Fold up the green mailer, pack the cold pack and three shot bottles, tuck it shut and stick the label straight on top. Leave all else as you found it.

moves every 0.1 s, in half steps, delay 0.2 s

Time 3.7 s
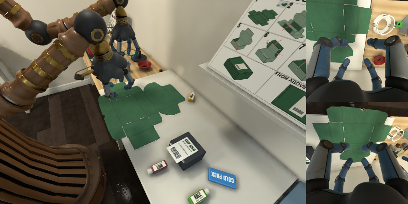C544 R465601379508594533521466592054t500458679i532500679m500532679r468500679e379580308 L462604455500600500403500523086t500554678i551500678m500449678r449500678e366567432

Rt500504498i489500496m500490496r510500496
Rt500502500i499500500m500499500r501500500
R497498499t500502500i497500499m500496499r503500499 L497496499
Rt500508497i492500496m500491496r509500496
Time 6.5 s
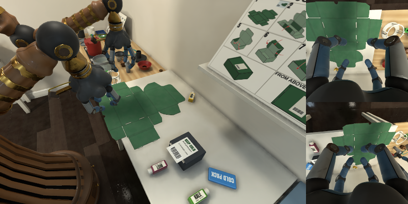C544 R456602355510594532527466590040t500470679i530500679m500530679r471500679e364580290 L459604431500600500404500529090t500555679i554500678m500446678r446500678e361567414

R501550502e503542501 L500550500e503540501
R500548500e502542499 L500548500e501540502
R499540498e504542500 L498540501e503540501
R497540499e504542500 L497538499e503540501
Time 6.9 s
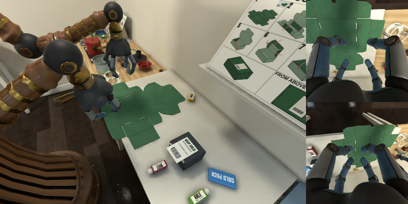C544 R456612355510594532527466590040t500470679i530500679m500530679r471500679e364588290 L459615430500600500404500529090t500555679i554500678m500446678r446500678e361575414

R497540499e504542500 L497540497e503540501
R497538499e506542499 L497538499e503540501
R497530499e511542500 L498530501e505538502
R497518499e513534499 L498518501e506530504
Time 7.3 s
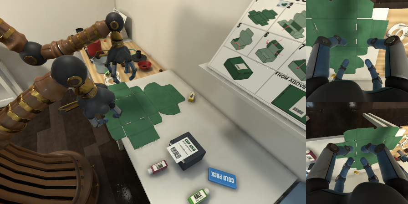C544 R456621355510594532527466590040t500470679i530500679m500530679r471500679e363597290 L459624430500600500404500529090t500555679i554500678m500446678r446500678e361585414

hold
hold
R497500499
hold
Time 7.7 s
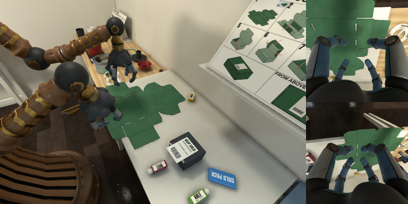C544 R456625355510594532527466590040t500470679i530500679m500530679r471500679e365604290 L459627431500600500404500529090t500555679i554500678m500446678r446500678e362591414

hold
hold
hold
Re509500492
hold
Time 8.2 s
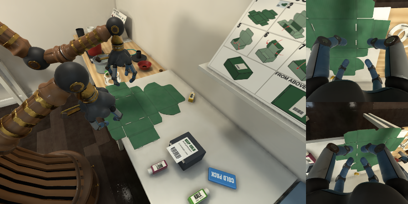C544 R456625355510594532527466590040t500470679i530500679m500530679r471500679e364604290 L459627431500600500404500529090t500555679i554500678m500446678r446500678e362591414

hold
Re509502492
hold
hold
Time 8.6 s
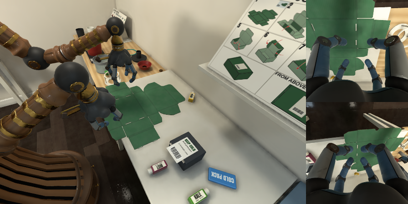C544 R456625355510594532528466590040t500470679i530500679m500530679r471500679e365604289 L459627430500600500404500529090t500555679i554500678m500446678r446500678e361591414

R488518512506500498500e487500484 L508522494
R474540526514500496500 L519550488
R461562541519500494500 L527572482
R456570545523500492500 L533586479
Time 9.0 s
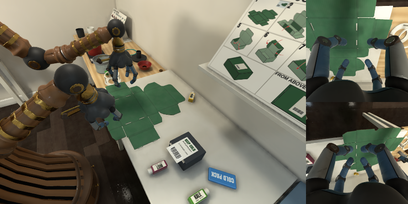C544 R454627357511593535527464589040t500470679i530500679m500530679r471500679e365604286 L460631430500600500404500529090t500555679i554500678m500446678r446500678e362591414

R453572548523500492500 L535592481
R456568545523502492500 L531586482
R464556537519502494500 L520572487
R472542527515500496500 L508558492
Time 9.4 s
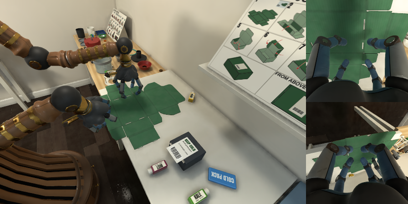C544 R446642367515586549525449582040t500470679i530500679m500530679r471500679e349602281 L468650426499600500404499529090t500555679i554500678m500446678r446500678e365590413

R484522513509500496500 L499542494
R493506503 L494530496
L491530495m500498501r499499501
L491530495m500499501
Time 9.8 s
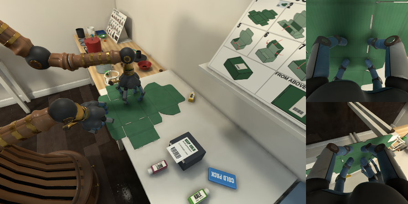C544 R441650372517581556524441577040t500470679i530500679m500530679r471500679e340600279 L470659425500600500404500529089t500555678i554500678m500446678r446500678e367589412

Lt500497500i496500500m500505500r505500500
Lt500494499i492500499m500508499r508500499
Lm500508499r509500499
hold
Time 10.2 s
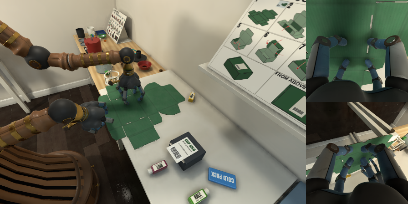C544 R441650372517581556524441577040t500470679i530500679m500530679r471500679e340600279 L470659425500600500404500530089t500555678i554500678m500446678r446501678e367588412

R500506500 Lr504500500
R501518502 Lt500496500i500500501m500503500r499500500
R501526502 Lt500497500i502500501m500501501r497500501
R503528501 Lt500498500i503500501m500500501r496500501
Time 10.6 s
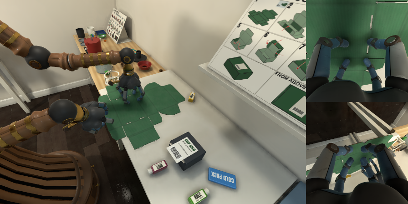C544 R441651372517581556524441577040t500470679i530500679m500530679r471500679e340600279 L470659425500600501404500530086t500554678i547500677m500449677r454500677e367588412

R508520503 Lt500498501i504500502m500499502r495500502
R522508510 Lt500499501i505500502
R523496512 Lm500498502r494500502
R514486507 Li506500501
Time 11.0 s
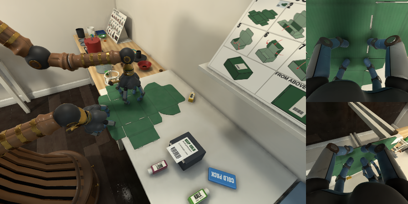C544 R443656373517581556524441577040t500470679i530500679m500530679r471500679e341600279 L470659425500600500404500530086t500554678i547500677m500449677r453500677e367588412

R509480507 Lt500500501
R509472507t500504498 Lr494499501
R518460512
R532448519t500508497 Lm502497502
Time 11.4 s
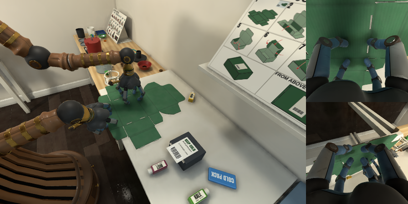C544 R445653374517581556525442577044t500465681i530500679m500530679r471500679e345601280 L470659425500600501404500529086t500554678i549500677m498449677r452501678e367588412

R546446526t500511496 Li504501502
R555452533t500514495
R561466541t500515495
R565486544t500512496
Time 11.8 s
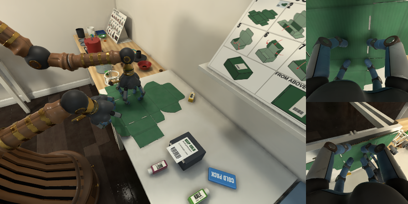C544 R452643377517582555525443578047t500463681i530500679m500530679r471500679e353603282 L471659425500600501404500529085t500552678i550498677m496448677r448501678e367588412

R564510542
R560530533t500501500 Lm504498501
R542530521t500499501
R517516510t500495503
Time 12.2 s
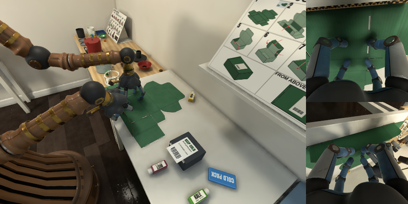C544 R466642386517581556524442578032t500478675i530500679m500530679r471500679e369604287 L471659425500600500404500528085t500552678i550498677m496448678r448501678e367589412

R504490494t500491504
R504464479t500489505
R525448467t500490504
R556442458502500499500t500493503
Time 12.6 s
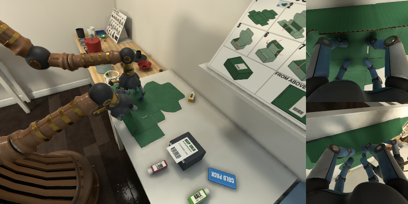C544 R470643386517581556524441577034t500476677i530500679m500530679r471500679e374604289 L471659425500600500404500528085t500552678i550498677m496448678r448501678e367589412

R584456457504500498500
R602488463504500498500t500501500
R611510470506500498500
R612516471507500497500t500503499
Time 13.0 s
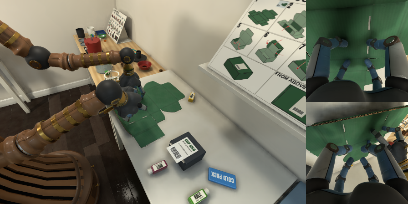C544 R484633378518580558524440576043t500467680i530500679m500530679r471500679e381604289 L471659425500600500404500529085t500552678i550498677m496448678r448500678e367589412

R602528478506500498500
R582548493504500498500
R558558503
R534554509
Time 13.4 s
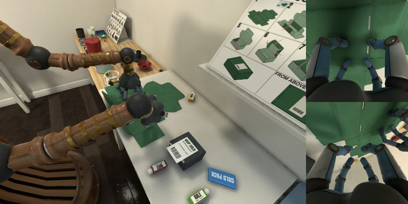C544 R507639374518577561523436574040t500470679i530500679m500530679r471500679e397601291 L471659425500600500404500529085t500552678i550498677m496448677r448501678e367589412

R517538510
R504518505
hold
hold
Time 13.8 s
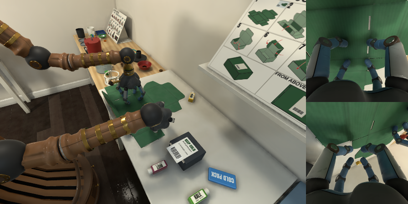C544 R515649375518577562523436573040t500470679i530500679m500530679r471500679e405598293 L471659425500600500404500529085t500552678i550498677m496448677r448501678e367589412

R506510513499496498500t500495500i505500500m500505500r495500500
R516522526499492498500
R521528528500492500500r495500500
R517526525500492500500
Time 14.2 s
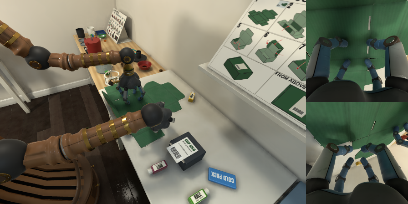C544 R516650377518577562521436574044t500468679i532500679m500531679r469500679e406598293 L471659425500600500404500529085t500552678i550498677m496448677r448501678e367589412

R505514526
R491500524499498498500
R487490514t500499500
R489482509
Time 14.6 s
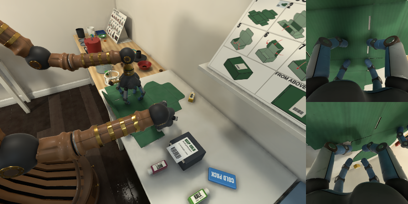C544 R518655383515577563517436575049t500466679i535500679m500534679r465500679e413595296 L471659425500600500404500529085t500552678i550498677m496448677r448501678e367589412

R492476508506500504500
R492472508512500508500t500504498
R491470510518500512500
R490468513522500515500t500505498e514494492
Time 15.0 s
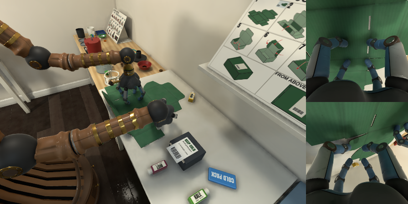C544 R518650383515576564517434574053t500462680i535500679m500535679r465500679e412596296 L471659425500600500404500529085t500552678i550499677m496448677r448501678e367589412

R486468519524500516500t500505499
R484470524527500517500
R480474530523500514500
R478478535517500510500
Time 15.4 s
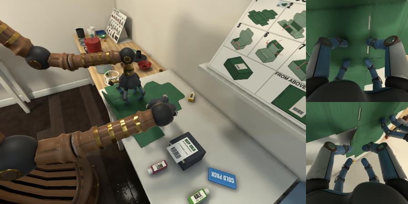C544 R516642385508567574524426563046t500468677i535500679m500535679r465500679e414595294 L471659425500600501404500529085t500552678i550498677m496448677r448501678e367589412

R476482536514500507500t500497501
R477486534511500506500t500497501
R476492534
R478496535
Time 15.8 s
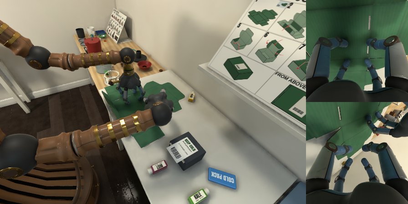C544 R511638393503558582530422555048t500467678i535500679m500535679r465500679e413595295 L471659425500600500404500529085t500552678i550498677m496448677r448501678e367589412

R478504535
R477506534499500498500
R482488525491500495500
R493468514483498492500
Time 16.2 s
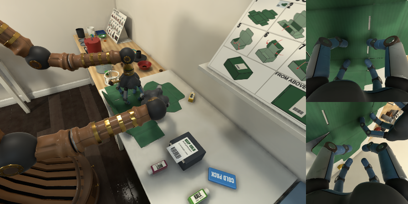C544 R507638400502557582530421553049t500466679i535500679m500535679r465500679e412596297 L471659425500600500404500529085t500552678i550498677m496448677r448501678e367589412

R517478488475490498500
R541500465467484505500
R554514448465484511500
R551520446468490512500
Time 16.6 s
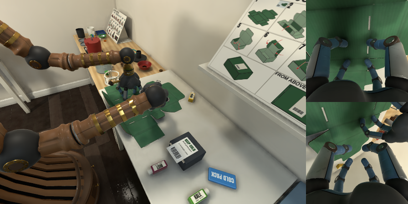C544 R508635400501568573525429565049t500465679i535500679m500535679r465500679e414594298 L470659425500600500404500529085t500552678i550498677m496447677r448500678e367589412

R545530442476506510500
R535536444483518507500
R517524464491514504500
R506506489
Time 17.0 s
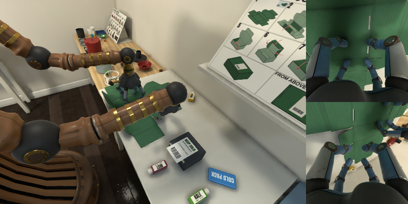C544 R518641388493581559530445578049t500465679i535500679m500535679r465500679e429586300 L471659425500600500404500529085t500552678i550499677m496448677r448501678e367589412

hold
hold
R497516482506498473500e454532470
R492530466513496449500e403558452
